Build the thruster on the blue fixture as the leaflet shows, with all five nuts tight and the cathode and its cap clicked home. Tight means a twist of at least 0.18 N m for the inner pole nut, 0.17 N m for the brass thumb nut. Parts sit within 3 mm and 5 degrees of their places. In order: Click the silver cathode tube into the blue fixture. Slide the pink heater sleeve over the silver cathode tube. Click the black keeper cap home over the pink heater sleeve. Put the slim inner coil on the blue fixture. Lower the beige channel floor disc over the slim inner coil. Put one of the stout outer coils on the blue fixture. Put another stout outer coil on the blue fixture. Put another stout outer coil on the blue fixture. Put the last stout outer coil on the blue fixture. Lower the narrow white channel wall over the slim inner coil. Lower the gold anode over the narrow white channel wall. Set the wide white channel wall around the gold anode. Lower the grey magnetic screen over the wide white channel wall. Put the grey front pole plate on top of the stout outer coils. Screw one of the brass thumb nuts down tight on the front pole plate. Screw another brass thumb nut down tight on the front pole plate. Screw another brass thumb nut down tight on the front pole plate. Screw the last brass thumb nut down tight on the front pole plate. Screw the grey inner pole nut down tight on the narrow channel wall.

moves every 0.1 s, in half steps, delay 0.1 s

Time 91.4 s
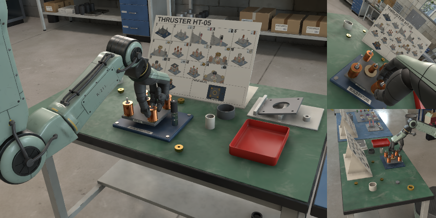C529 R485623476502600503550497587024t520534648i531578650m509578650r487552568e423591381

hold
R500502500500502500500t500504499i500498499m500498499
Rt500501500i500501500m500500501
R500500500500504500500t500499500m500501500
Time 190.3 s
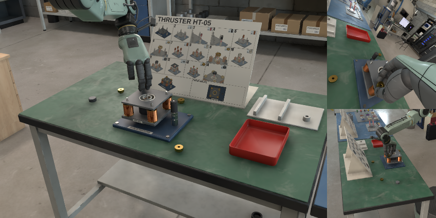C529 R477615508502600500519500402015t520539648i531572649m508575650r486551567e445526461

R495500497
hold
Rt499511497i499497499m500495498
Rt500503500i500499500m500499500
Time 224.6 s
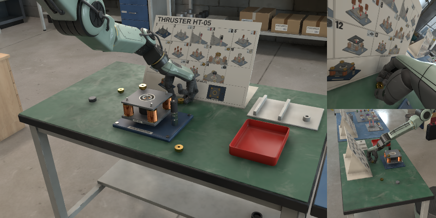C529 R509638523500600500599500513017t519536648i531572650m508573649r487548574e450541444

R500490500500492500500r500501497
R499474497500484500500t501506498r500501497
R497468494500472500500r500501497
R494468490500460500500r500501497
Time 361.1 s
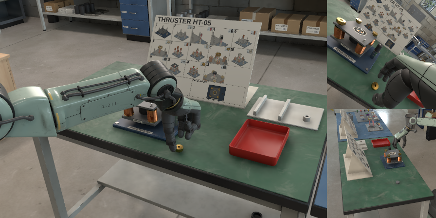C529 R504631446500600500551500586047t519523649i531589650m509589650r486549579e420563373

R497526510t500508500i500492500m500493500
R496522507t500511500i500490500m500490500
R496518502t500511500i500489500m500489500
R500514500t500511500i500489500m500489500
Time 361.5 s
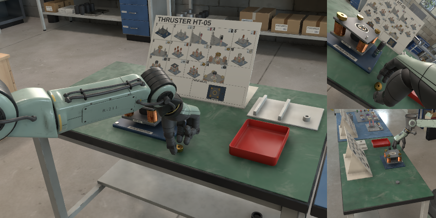C529 R504636447500600500551500586029t519532649i531579650m509581650r486549579e421563374

R500508500500498500500t500509500i500494500m500490500
Rt500500499m499500500
Rt500504498i499497499m499500499
Rt501508497i499495498m499498498r500500497
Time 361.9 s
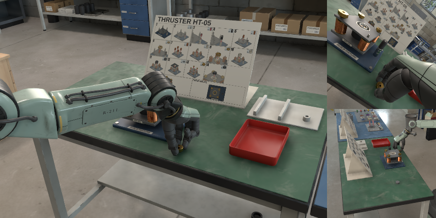C529 R504638448500600500550500587018t519537649i531573651m508575650r486549579e421563374

Rt501511497i499495498m500496498
Rt501507499i499497499m500497499r500500496
Rr500500497
R500496500i499496499r500500497
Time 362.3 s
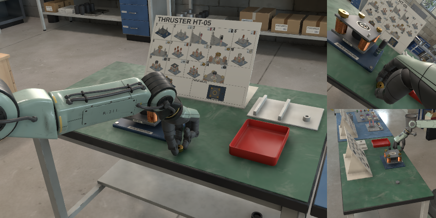C529 R503638448500600500550500587017t519538649i531573650m508575649r487549576e421563374

R498478503500490500500t501506498r500500497
R494458510500476500500r500501497
R488446521500454500500t501507498r500501497
R480442530500432500500t501508498i499495498r500501497
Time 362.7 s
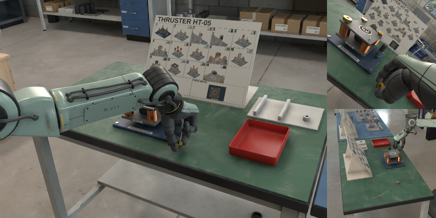C529 R502632449500600500538500592017t519538648i531573650m508575650r486549572e424563375

R479444536500420500500t501509497m500496498r500501497
R478450538499414502500
R478452538499412502500t501509498r500501498
R479454536499412502500r500501499
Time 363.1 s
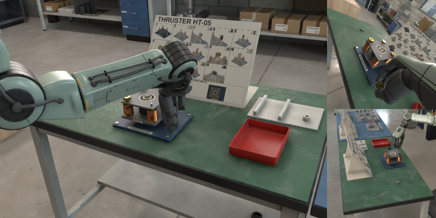C529 R497620457501600500478500598016t519538648i531573650m508574649r486550569e438558384

R476456537498412503500
R475456539498412503500
R474456541499412502500
R472460544499412502500
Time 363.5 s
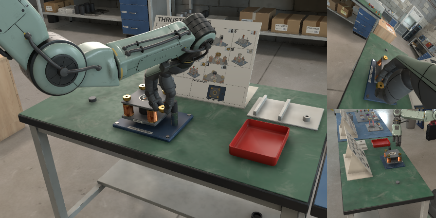C529 R492611465501600500422501562016t519538648i531573650m508574649r486551568e452548400

R469474549499420502500
R467490550499430502500
R474510538499446502500
R486526520499468502500
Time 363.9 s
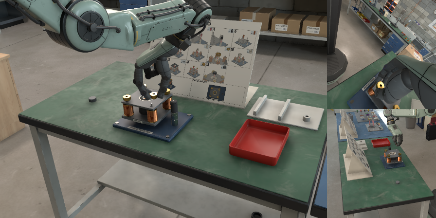C529 R486607475501600500400501510016t519538648i531573650m508574649r486551568e458534418

R497526505500484500500
R500510500500494500500
hold
hold
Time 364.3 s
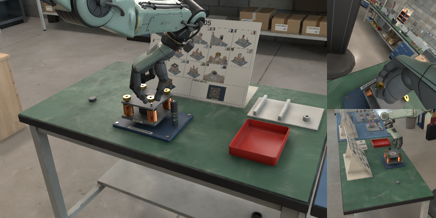C529 R485611476500600500400500499016t519538648i531573650m508574649r486551568e460530422

R500500500
R500504500
R501506498
R503508499
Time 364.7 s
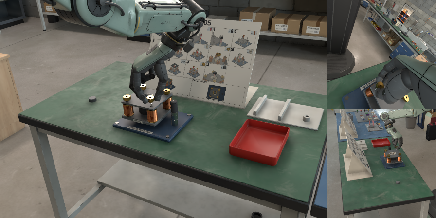C529 R485612476500600500400500499016t519538648i531573650m508574649r486551568e460529422

R503510499
R500510500
R500510500500504500500t500509497m500497499
R500506500500524500500
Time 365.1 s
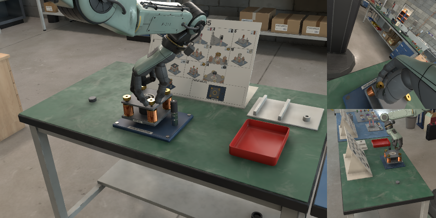C529 R485614476500600500400500499017t519538648i531573650m508574649r486551568e461528423

R498502499500546500500
R497502501501554498500
R498504499501562498500
R498502499502570501500
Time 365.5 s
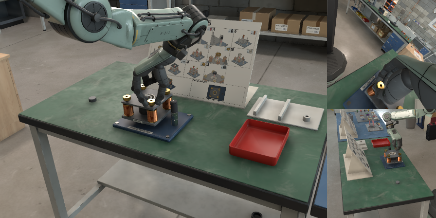C529 R485614476501600499405501532016t518538648i531572650m508575649r486551568e455541411

R498502499502574501500
R498502499500580500500
R498502499501584498500
R498502499503584499500
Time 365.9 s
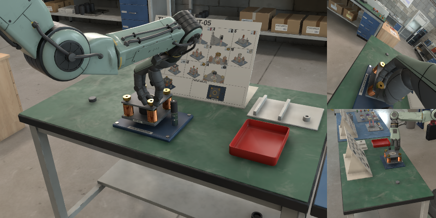C529 R485614476500600499439501579016t518538648i531572650m508575649r486551568e442553397

R500502500503580499500
R500502500500576500500
R500502500500572500500
R500502500501568498500
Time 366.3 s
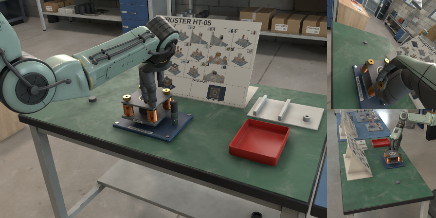C529 R485615476499600499494501600016t518538648i531572650m508575649r486551568e429560386

R499502497501562498500
R498502499501560498500
R500502500501558498500t502508499i499495499m500495499
R501500498501554498500
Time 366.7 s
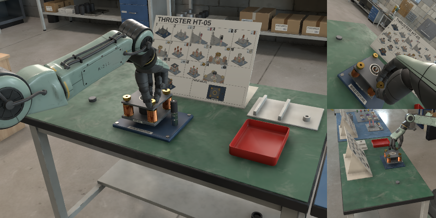C529 R484615476500600500540500592016t518538648i531573650m508575649r486551568e421562381

R500500500500554500500
R498502499498556499500
R498502499498556499500
R498502499500554500500
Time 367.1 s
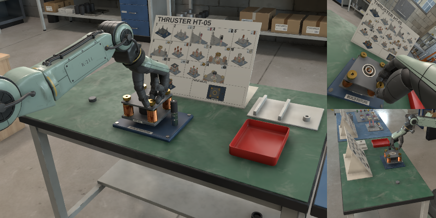C529 R484614476500600500574500567016t519538649i531573650m508575650r486551568e418563381

R498502499500556500500
R498502499498560499500
R500502500498564499500
R500504500499568502500
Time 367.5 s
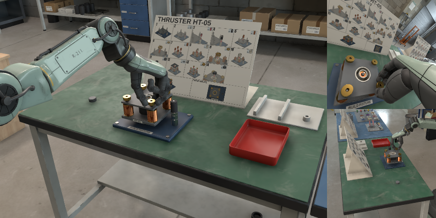C529 R484614477500600500596499528016t519539649i531573650m508575650r486551568e418561388

R498502499499572502500
R500502500499576502500
R499504502499580502500
R500502500499584502500
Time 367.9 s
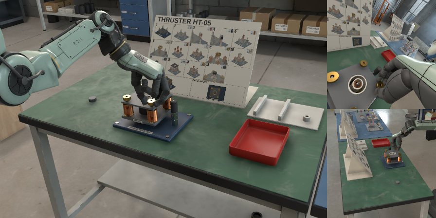C529 R485615477500600501596500472016t519538649i531573650m508575650r486551568e422556403

R500502500497584501500
R500502500499582502500
R500502500499578502500
R498502499499574502500
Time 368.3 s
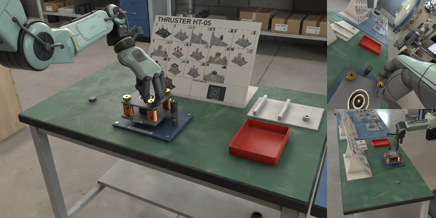C529 R485615477501600501561500420016t520538649i531573650m508574650r486551568e431544422

R498502499499566502500
R500502500501558503500
R500502500501554503500
R498502499501536503500
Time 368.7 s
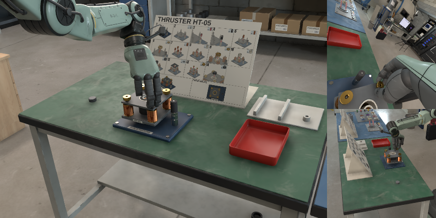C529 R485615477501600500516500401016t520538649i531573650m508574650r486551568e441531434

R498502499499514502500
hold
hold
R497500501t499508497m500497498
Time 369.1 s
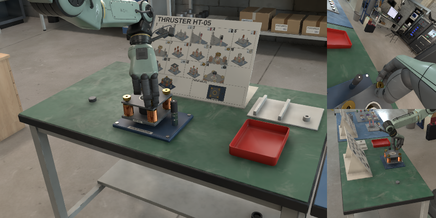C529 R485614477501600500504500400016t520538649i531573650m508574650r486551568e443527436

R499500502502496501500t500504499i500498499m500499499
Rt500500501i500501500m500501500
R497500501500492500500t500499500
R497500501500474500500t500499500
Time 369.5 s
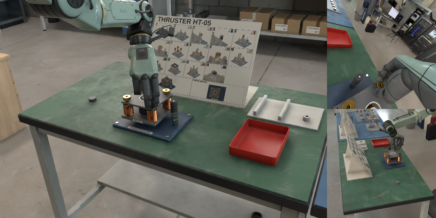C529 R485614477500600500506500400018t520537649i531574650m508575650r486551568e442529435

R499500502500454500500t500499499i500501500m500501500
R500500500501442498500t500498500i500501500m500502500
R500500500501434498500t500495500i499506499m500506500r500499502
R500500500501428498500i499506499r500498506
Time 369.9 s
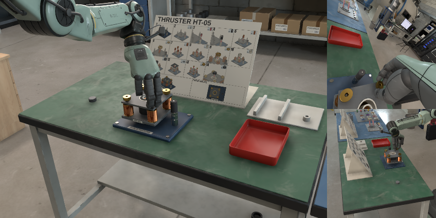C529 R485615477499600500540500408022t520535649i531576651m508577650r486551568e433541425

R500500500501422498500t500497500m500503500r500499506
R500500500501418498500i500501500r500499507
R499498497501416498500r500499506
R499498497501414498500r500499505
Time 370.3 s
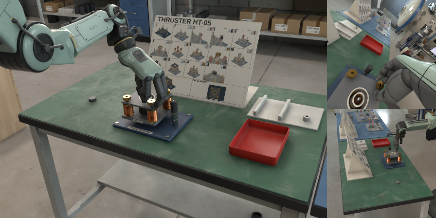C529 R484615477499600500584501446030t520532649i530582650m508581650r487549575e424554408

R501498498502416497500i500499500
R501498498502420497500
R501496498502424497500r500500501
R501496498501430498500
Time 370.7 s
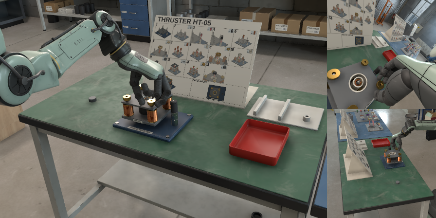C529 R484615476499600499600501505030t520532649i530580650m508581650r487549579e419561391

R501498498501434498500
R500498500503436499500
R501496498503440499500
R501496498504442498500
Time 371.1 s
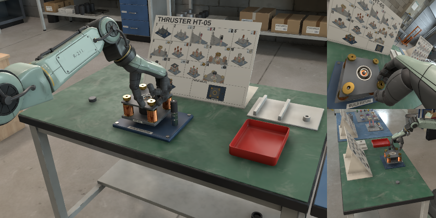C529 R484615476499600499585501552030t520532649i530580650m508581650r487549580e418563383

R503496499504444498500
R504498498501446498500
R504498498500444500500
R503498499500444500500
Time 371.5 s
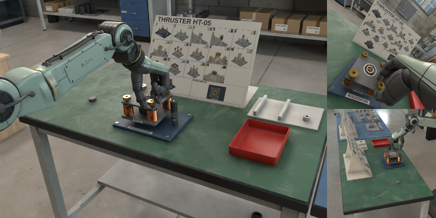C529 R484615476500600499556500583030t520532649i530580650m508581650r487549580e420563381

R503498499500444500500
R503498499502442501500
R504498498502440501500
R503498499500436500500
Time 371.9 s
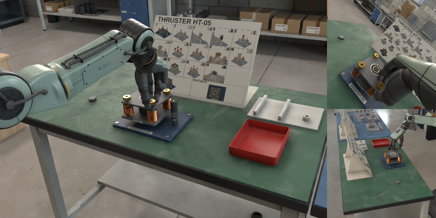C529 R484615476500600500515500599030t520532649i530580650m508581650r487549580e426561384

R503500499500432500500
R503500499500428500500
R503500499499424502500
R503498502497420501500
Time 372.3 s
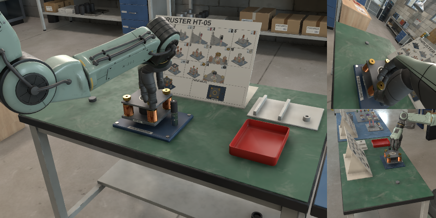C529 R485615476501600501463500593030t520532649i530580650m508581650r487549580e439556393

R503498502498416499500
R502498501497418501500
R503498499497424501500
R502498501497440501500
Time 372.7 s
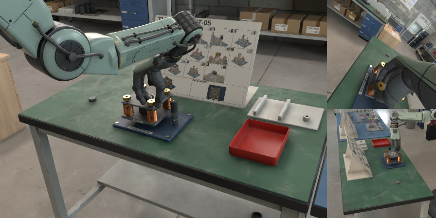C529 R485615476500600500416500554030t520532649i530580650m508581650r487549580e453544408

R500498500497468501500
hold
R498498499500500500500
hold
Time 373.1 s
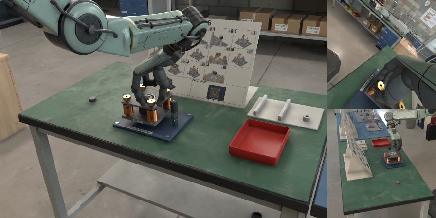C529 R485614476500600500406500535030t520532649i530580650m508581650r487549580e455540412

hold
hold
hold
R502502501
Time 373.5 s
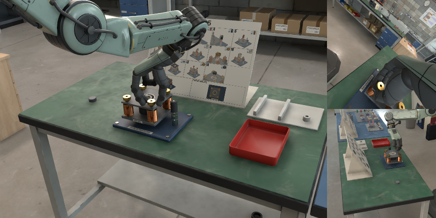C529 R485614476500600500406500535030t520532649i530580650m508581650r487549580e455540412

hold
R501500498
hold
R501500498
Rt500502500m500499500
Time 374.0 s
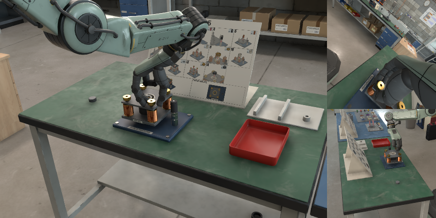C529 R485615476500600500406500535030t520532649i530580650m508581650r487549580e456540412

Rt500505500i500496500m500495500
R500500500500506500500t500505500i500493500m500492500
R500500500500530500500t500505500m500495500
R498500499500558500500t500505500i500496500m500501500
R499500497500574500500i500501500m500501500
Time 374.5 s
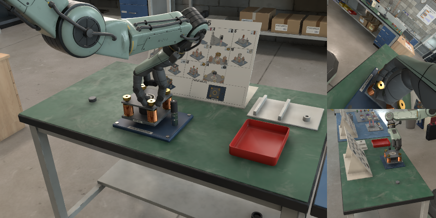C529 R485615476500600500413500550019t520537649i531575650m508576650r487549580e451545406

R499500497501580498500t500502499i500498500m500497499
R498500499501582498500t501508497i499495498m500492497r500500497
R497500501503582499500t501514495i499491497m499488496r500500496
R500500500503578499500t502515495i498491497
